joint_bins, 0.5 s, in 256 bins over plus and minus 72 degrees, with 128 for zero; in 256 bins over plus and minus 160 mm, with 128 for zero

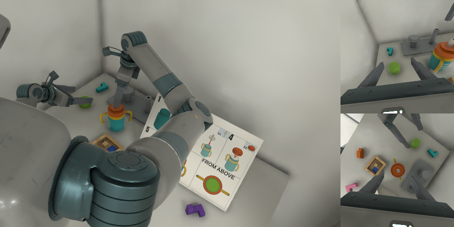R joints 63 14 -60 79 64 -95 141, 681 -15 191, 2 19 -98, 100 6 3, 93. L joints 13 1 3 98 26 -60 152, 728 182 94, 77 -33 -55, -39 -92 1, 98. Torso joints 920. Base. Camera -168 -324 986, 72 9 -69, 23 -97 12

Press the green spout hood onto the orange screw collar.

115 145 152 143 147 141 126 195 129 128 129 125 126 129 128 195 128 128 128 128
